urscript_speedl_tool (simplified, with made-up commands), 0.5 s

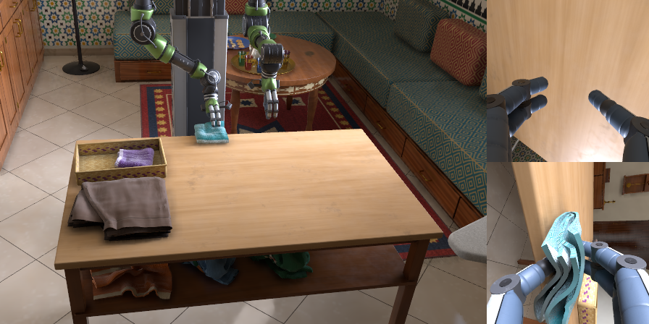R -63 1006 1931, 18 29 -94, 6 -96 -28, 11, tips 0 -13 144, 12 15 146, -12 15 146. L 150 894 1840, 9 87 -49, -16 50 85, 47, tips 0 33 146, 12 -31 147, -12 -32 147. Base. Camera 1036, 3 52 85, 100 -5 0

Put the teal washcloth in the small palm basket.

right: speedl(in_tool([0.000, 0.086, -0.001, 0.23, 0.00, 0.00]), a=5)
right: rq_move(255)
right: set_thumb([0.000, 0.000, 0.000])
right: set_index([0.000, 0.000, 0.000])
right: set_middle([0.000, 0.000, 0.000])
left: speedl(in_tool([0.000, 0.000, 0.000, 0.00, 0.00, 0.00]), a=5)
left: rq_move(159)
left: set_thumb([0.000, 0.000, 0.000])
left: set_index([0.000, 0.000, 0.000])
left: set_middle([0.000, 0.000, 0.000])
set_base([0.000, 0.000, 0.000])
